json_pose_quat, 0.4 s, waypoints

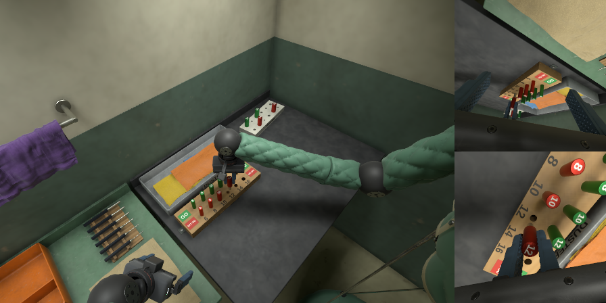R 697 44 103, 0 0 -100, 71 71 0, 20. L 568 395 186, 23 -53 -82, 92 40 0, 110. Base. Camera 291 411 854, 51 -45 -73, -70 -71 -4
{"right": {"position": [0.697, 0.044, 0.103], "rotation": [0.000, -0.384, -0.923, -0.001], "gripper": 0.020}, "left": {"position": [0.568, 0.395, 0.186], "rotation": [0.251, 0.521, 0.799, -0.167], "gripper": 0.110}, "base": [0.000, 0.000, 0.000]}

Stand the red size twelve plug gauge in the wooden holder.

{"right": {"position": [0.697, 0.056, 0.099], "rotation": [0.000, -0.383, -0.924, -0.002], "gripper": 0.014}}
